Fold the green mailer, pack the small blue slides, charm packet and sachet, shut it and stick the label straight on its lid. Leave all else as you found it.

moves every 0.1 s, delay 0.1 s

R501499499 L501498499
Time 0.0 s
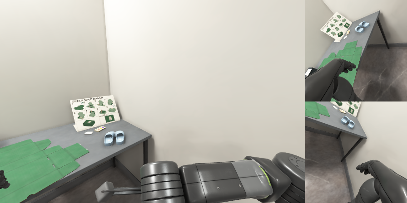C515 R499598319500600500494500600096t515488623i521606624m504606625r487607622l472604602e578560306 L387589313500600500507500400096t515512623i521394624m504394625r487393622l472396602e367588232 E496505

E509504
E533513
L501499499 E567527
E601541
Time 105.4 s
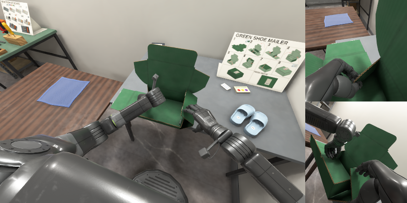C553 R543631323479587545464450579084t515497624i521597626m504596625r487597621l473596606e611612222 L492650368531584546595478477000t520456623i520443625m505444625r488454619l472447609e438622300 E520551

R485502501500520499500
R485502502500520499500
R485502503500520500500
R485503504499520500500
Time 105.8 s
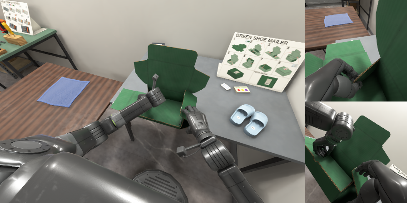C553 R537631322495586550492450586084t515497624i521597626m504596625r487597621l473596606e589628218 L492650368531584546595478477000t520456623i520443625m505444625r488454619l472447609e438622300 E520551

R485503508498520499500e450514512
R487503512498520499500e459508521
R491501512498514499500e472504519
Re486502509
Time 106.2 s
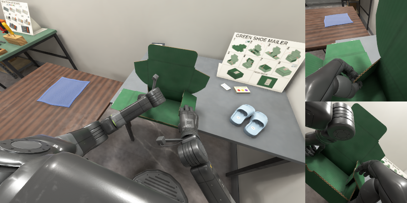C553 R532633325508587548516451586084t515497624i521597626m504596625r487597621l473596606e569635221 L492650368531584546595478477000t520456623i520443625m505444625r488454619l472447609e438622300 E520551

hold
R501501501500500500500i501499500
hold
hold
hold
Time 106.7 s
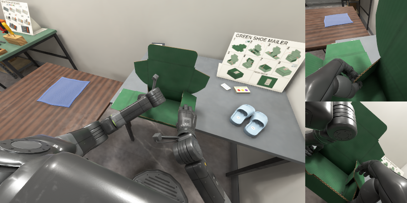C553 R532633325510588547518452586084t515497624i522597625m504596625r487597621l473596606e565635223 L492650368531584546595478477000t520456623i520443625m505444625r488454619l472447609e438622300 E520551

hold
Ri500499500
R501501502
Ri499499500
R501501502
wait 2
R504501508498500501500
R507502515497500501500e509497518
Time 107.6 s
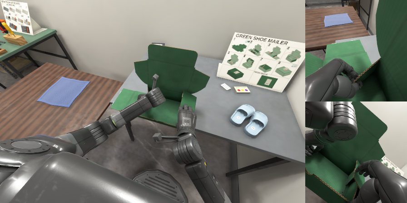C553 R532633326510588547518452586084t515497624i521596625m504596625r487597621l473596606e565635224 L492650368531584546595478477000t520456623i520443625m505444625r488454619l472447609e438622300 E520551

R509503519496501501500e515494526
R509504519495501501500e514494524
R508503516494500503500i500501500e512493522
R507503513492500506500e515491523
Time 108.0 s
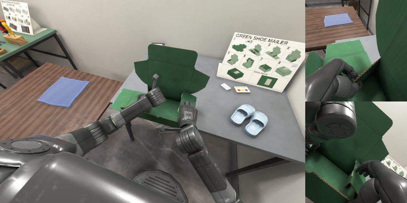C553 R535634331509590543519456588085t515496624i521596625m504596625r487597621l473596606e570633232 L492650368531584546595478477000t520456623i520443625m505444625r488454619l472447609e438622300 E520551

R506505511488500507500t499502500i501501500e517489527
R504508509486500506500e514488527
R502509506488500504500t499503500e508491519
R502509503492500502500
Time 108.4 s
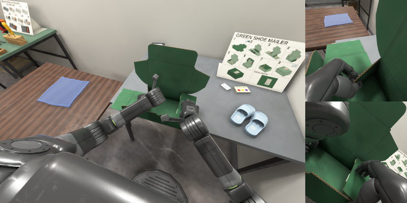C553 R536636335501596528522472593086t515495624i521597625m504596625r487597621l473596606e576629242 L492650368531584546595478477000t520456623i520443625m505444625r488454619l472447609e438622300 E520551

R501512502
R501515502t499505501
R501515501
R501515501i500499500m500500502
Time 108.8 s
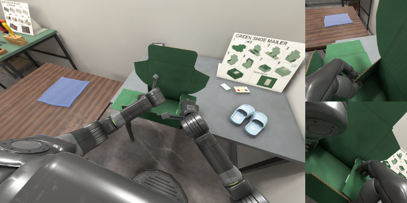C552 R536637336500597525523476594087t515495624i521597625m504597624r487597621l473596606e576628245 L492651369531583546595478477000t520456623i520443625m505444625r488454619l472447609e438622301 E520551

Rt500506501
Rm500499503
Lt501472485i500517493m499510496
Ri499498501m500499504 L502506498t500490496i500506498m500503499
Rt500507502i499498501 L502501498499501499500t500501500i500499500m500499500r500499500
L501497499i499499500m501498500r500498500l500498500
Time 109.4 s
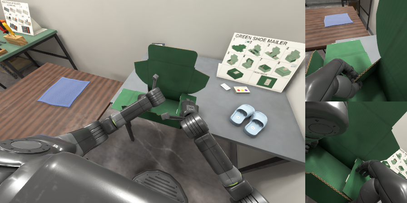C552 R536637336501597526523475594087t515495624i521597625m504597624r487597621l473596606e576628245 L492650369531584545595478477000t521457623i521443625m505444625r488454619l472447609e438622301 E520551

Rm500500503 L499491501501501499500t499502500i499499500m500498500r500497500l500497500
Rt501505501i500499500m500499502r500498500l499500500 L496480504503503500500t499502500i499499500m500497500r500497500l500496500e491494506
Rt501508501i500496501m500495501r500494500l500497501 L495471506504505501500t499507500i500496499m500494500r499492501l500493500e488491510
Rt501516501i500491501m500492500 L495467508504506502500t497514501i501489499m500489500r500486502l500486500e488489511
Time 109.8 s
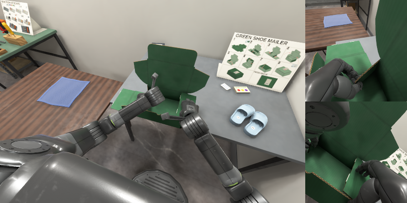C552 R536636336501596526522474594086t514497625i521597626m504599625r487597621l473596607e576628244 L492646368532583546594478474004t520460623i519440626m505442625r488451619l472444609e436621301 E520551

Rt501527500i500486501m500489500 L494467508504507502500t496519501i501485500m499485500r500481502l499483500e488490510
L494467508505507502500t497521501i501482500m499483500r500479502l499484501e487489510
Rt501522501i500487502m500489501l499503499 L494469508505508503500t498520500i501482500m499482500r500476501l500480500
Rt500517501i500488502m500490501 L495477505503510506500t499519500i501482500m500482500r500477500l500482499
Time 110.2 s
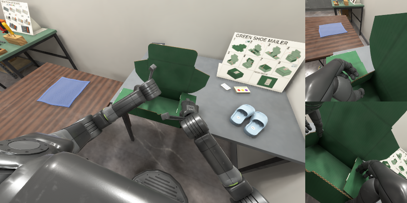C553 R536637336500597526523475594084t515500625i521598625m504600624r487591621l474590609e576628244 L489632371534581548592482464038t517478624i520424625m505426625r488431621l471426610e431617305 E520551

Rt500514501i500490502 L495486503502512508500t499518500i500484500m500483500r500479500l501483496
Rt500513501m500491501 L496493501501514510500l501490496
L496496501500515512500i500496500m500495500
L496497500500515513500
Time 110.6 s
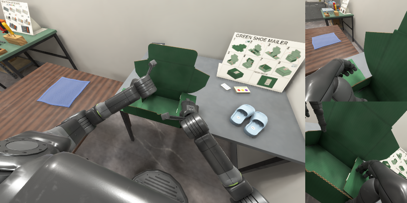C552 R536637336500597526523475594084t515500625i521598625m504601624r487591621l473591608e576628244 L487626371534582546587491452078t515499624i521405625m504406625r488406622l472407608e426613308 E520551

L497497500500515512500t500501500
L497497500500515512500
L496497500500515512500e484486505
L497498500500515512500
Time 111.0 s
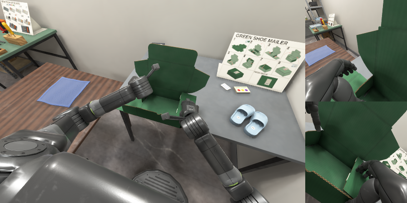C552 R536637336500597526523475594084t515500625i520598625m504601624r487591621l473592608e577628244 L485624370527588539573507432085t515503624i521403625m504403625r488403622l473406607e420608309 E520551

Rt500515501 L497497499499515512500
L497497499499515512500
L496497500500515512500
L497498499500516511500
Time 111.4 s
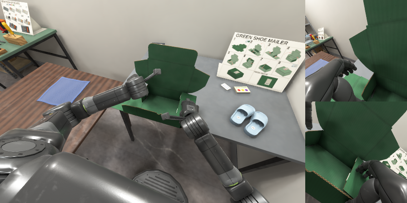C553 R536637336500597526523475594084t515500625i520598625m504601624r487591621l473592608e577628244 L482623369520592533554518418085t515503624i521403625m504403625r488403622l473406607e414603311 E520551

L498500498499516510500
L497500497499516510500
L497500497499516510500
L497500497498517510500e483483499
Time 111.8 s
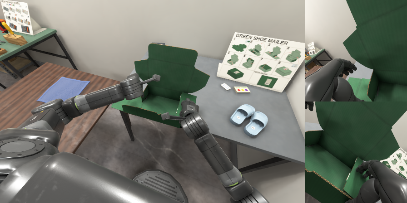C553 R536637336500597526523475594084t515500625i520598625m504601624r487591621l473592608e577628244 L481622368512595529531524408085t515503624i521403625m504403625r488403622l473406607e408598310 E520551

L498500497498516509500
L499500499499510506500
hold
hold
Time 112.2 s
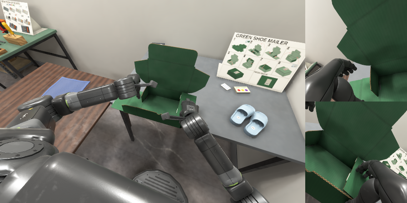C552 R536637336500597526523475594084t515500625i520598625m504601624r487591621l473592608e577628244 L479623366507596526509525404085t515503624i521403625m504403625r488403622l473406607e402593310 E520551

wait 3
L502500502
hold
L502500502
hold
hold
Le501506497
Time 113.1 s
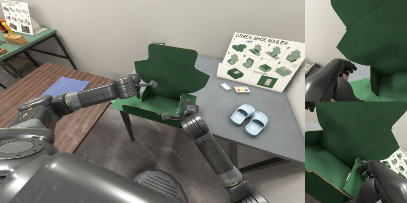C552 R536637336500597526523475594084t515500625i520598625m504601624r487591621l473592608e577628244 L479623366506596526508525404085t515503624i521403625m504403625r488403622l473406607e402593310 E520551

Le506518491
L502501501e510529485
Le514534482
Le517535480
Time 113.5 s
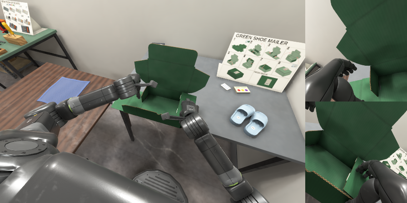C552 R536637336500597526523475594084t515500625i520598625m504601624r487591621l473592608e577628244 L479622366506597525508525403085t515503624i521403625m504403625r488403622l473406607e404599307 E520551

Le520534479
Le523534478
Le527533478
Le531532477
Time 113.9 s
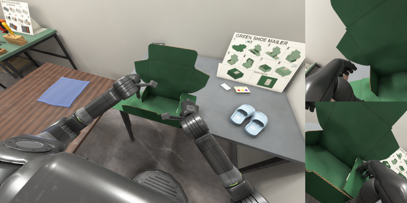C552 R536637336500597526523475594084t515500625i520598625m504601624r487591621l473592608e577628244 L479623366506597525508525403085t515503624i521403625m504403625r488403622l473406607e413613299 E520551

Le534529476
L501500502e536526476
Le539523476
Le542520476
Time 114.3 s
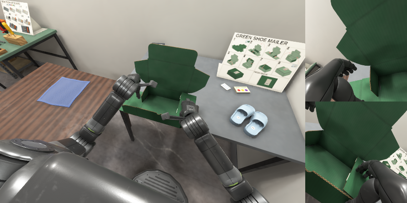C552 R536637336500597526523475594084t515500625i520598625m504601624r487591621l473592608e577628244 L479623366506597525508525403085t515503624i521403625m504403625r488403622l473406607e426625290 E520551

Le536515481
hold
hold
hold
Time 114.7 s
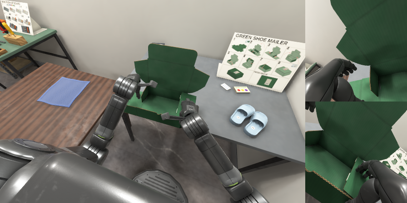C552 R536637336500597526523475594084t515500625i521599625m504601624r487591621l473592608e576628244 L479623366506597525508525403085t515503624i521403625m504403625r488403622l473406607e440631283 E520551

hold
L499500501500507502500
L497500501499515503500
L494501501498519504500
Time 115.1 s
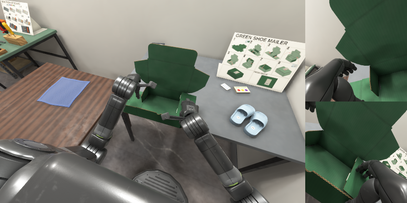C552 R536637336500597526523475594084t515500625i521598625m504601624r487591621l473592608e576628244 L479623366506597525505525403085t515503624i521403625m504403625r488403622l473406607e438631283 E520551

L494501501498519504500
L495501500499519504500
L495500498499519503500
L495501495501519501500
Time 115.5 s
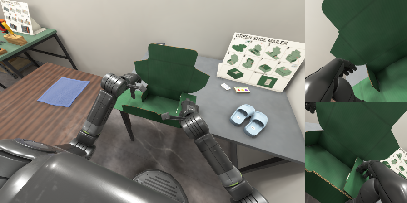C552 R536637336500597526523475594084t515500625i520598625m504601624r487591621l473592608e577628244 L476623366507597521474523406085t515503624i521403625m504403625r488403622l473406607e428628284 E520551

L494501492502518499500
L494501490503519497500
L494500491503519497500
L494500491503519497500
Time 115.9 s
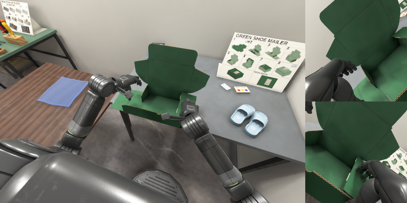C552 R536637336500597526523475594084t515500625i520599625m504601624r487591621l473592608e577628244 L474623362514597522450526418085t515503624i521403625m504403625r488403622l473406607e416625281 E520551

L494500490503518497500
L495500490503518497500
L494501490503518497500e480490489
L491505485503518497500e481492482
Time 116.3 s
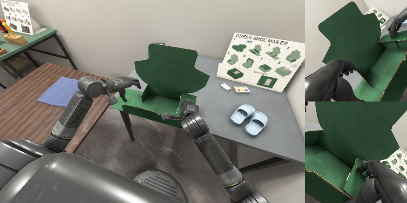C552 R536637336500597526523475594084t515500625i520599625m504601624r487591621l473592608e577628244 L471623357524595522431532435085t515503624i521403625m504403625r488403622l473406607e405620276 E520551

L489509478503517496500e482493473
L487514473503515496500e485495466
L487518473503513496500
L494519485501510498500
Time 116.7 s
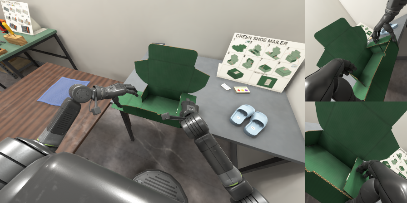C552 R536637336500597526523475594084t515500625i520599625m504601624r487591621l473592608e577628244 L466627347533592520420539454085t515503624i521403625m504403625r488403622l473406607e398617266 E520551

L503517500499508500500
L507516509499507501500
L508516509499506502500
L507516508499506502500
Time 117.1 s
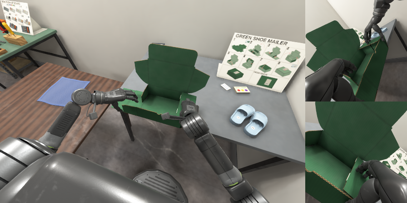C552 R536637336500597526523475594084t515500625i520599625m504601624r487591621l473592608e577628244 L467634346536592516416540463085t515503624i521403625m504403625r488403622l473406607e398617264 E520551

L507515508499506502500
L505510506
hold
hold
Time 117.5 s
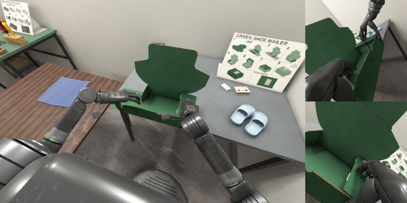C552 R536637336500597526523475594084t515500625i520599625m504601624r487591621l473592608e577628244 L469639348535593513413538468085t515503624i521403625m504403625r488403622l473406607e399618269 E520551

hold
hold
L505501512499499500500
L508501523499497501500
L510502530499496501500
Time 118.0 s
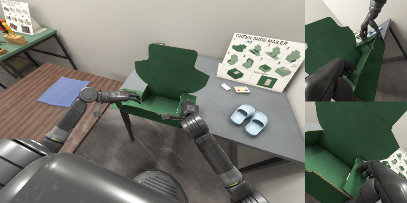C552 R536637336500597526523475594084t515500625i520599625m504601624r487591621l473592608e577628244 L469639349535593513413538468085t515503624i521403625m504403625r488403622l473406607e400618270 E520551

L511502528500496502500
L516501525500500502500
L522500522500505502500
L528500518499509502500
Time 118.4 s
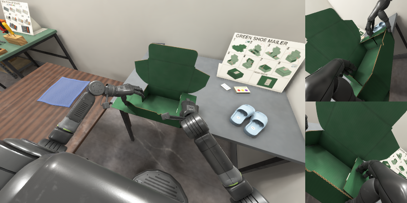C552 R536637336500597526523475594084t515500625i520599625m504601624r487591621l473592608e577628244 L474640361533594513413535465086t516504624i521403625m504403625r488403622l473406607e405618280 E520551

L531501513499511502500t498498500
L533501508499510503500
L534500503500509504500t498497501
L534501496499507504500t498497501
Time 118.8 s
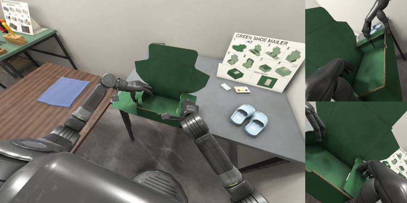C552 R536637336500597526523475594084t515500625i520599625m504601624r487591621l473592608e577628244 L487640365531595507408531478086t515504624i521403625m504403625r488403622l473406607e413618292 E520551

L532502490499505505500
L531502485499502506500t499494501
L528502481499499506500t501494501
L522503478499496506500t501495501e508509493
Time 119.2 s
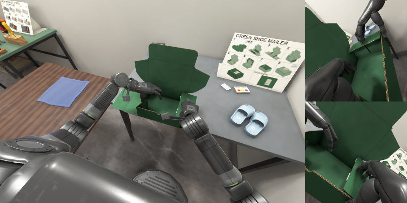C553 R536637336500597526523475594084t515500625i520599625m504601624r487591621l473592608e577628244 L497641361524597505405525483086t513504624i521403625m504403625r488403622l473406607e420618297 E520551

L517503476498494506500
L512503475498493505500t502498500
L508503477499493505500
L504503485t502501500
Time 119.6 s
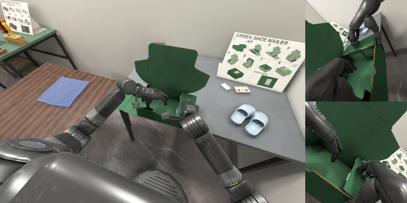C553 R536637336500597526523475594084t515500625i520599625m504601624r487591621l473592608e576628244 L504642350515599504405516474081t514500625i521403625m504403625r488403622l473406607e422621294 E520551

L502501495499498501500t503502500
Lt504502500
Rt502516501i500488501m500489501 L501500503500500500500t505502500
L497499517501504497500t505502500
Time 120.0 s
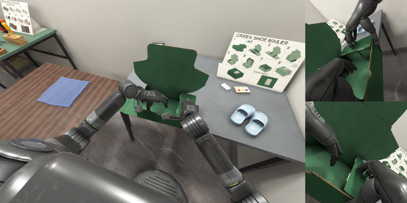C553 R536637336500597526522475594084t513500625i521599625m504601624r487591621l473592608e577628244 L505642347513599504405514472082t512501625i521403625m504403625r488403622l473406607e422622292 E520551

L491497532501507494500t505502500
Rt502515501i500489502m500490501 L482496538502506492500t502502500
Rt502513501i500490502 L476495533502503493500
Rt502512501i500491502 L475488524501499496500t498501500
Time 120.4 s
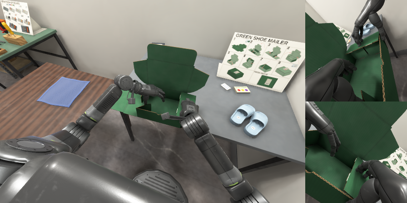C553 R536637336500597526522475594084t514500625i521599625m505601624r487591621l473592608e576628244 L500641359522597504405522479085t517503625i521403625m504403625r488403622l473406607e421619296 E520551

Rt502511501 L478478516500495500500t498500500
L483468508499491504500t498499500
Rt502513501i500490501 L488464503498489507500
Rt502514501 L494474501498492506500
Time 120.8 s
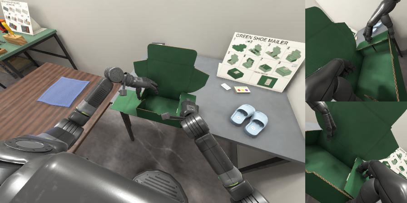C553 R536637336500597526522475594084t514500625i521599625m505601624r487591621l473592608e577628244 L491631364520598506407521471085t515503625i521403625m504403625r488403622l473406607e416615298 E520551

L499490501
Rt502513501i500490502
Rt501511501i500491502
Rt501510501m499491502 L504501500500500500500
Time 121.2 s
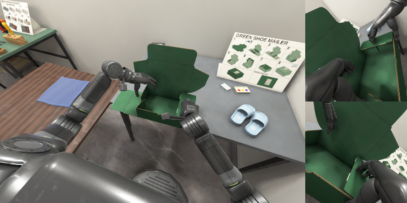C553 R536637336500597526522475594084t514500625i521599625m505601624r487591621l473592608e577628244 L489626364516599506407517467084t515503625i521403625m504403625r488403622l473406607e414612301 E520551

L517503497500497500500
Rt502512501 L530507494500495500500
Rt502514501i500490502m500490501 L533513496500495500500
Rt502515501i500489502 L525520500e518512495
